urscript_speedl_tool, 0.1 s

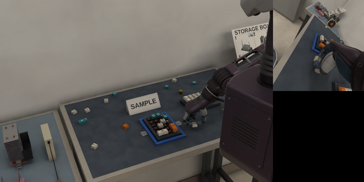R 176 733 946, -3 100 -1, -99 -3 -13, 6, tips 15 25 90, 15 51 92, 6 37 56, -8 34 51, -18 34 46. Base. Camera 758, -2 52 85, 100 4 0

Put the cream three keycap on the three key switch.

speedl(in_tool([0.012, 0.109, -0.046, 0.02, -0.08, 1.50]), a=5)
rq_move(255)
set_thumb([0.000, 0.000, 0.000])
set_index([0.000, 0.000, 0.000])
set_middle([0.000, 0.000, 0.000])
set_ring([0.000, 0.000, 0.000])
set_little([0.000, 0.000, 0.000])
set_base([0.000, 0.000, 0.00])
